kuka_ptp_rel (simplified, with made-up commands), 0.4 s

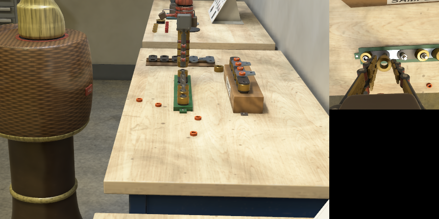R joints -25 17 34 99 1 29 12, 496 216 102, 0 1 -100, 20 -98 -1, 38. Torso joints 328. Base. Camera 891 -1743 623, -22 92 -34, 97 23 1

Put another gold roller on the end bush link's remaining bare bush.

PTP_REL {A1 0.12, A2 -0.08, A3 0.13, A4 0.20, A5 0.04, A6 -0.31, A7 -0.15}
GRIP(30.3)
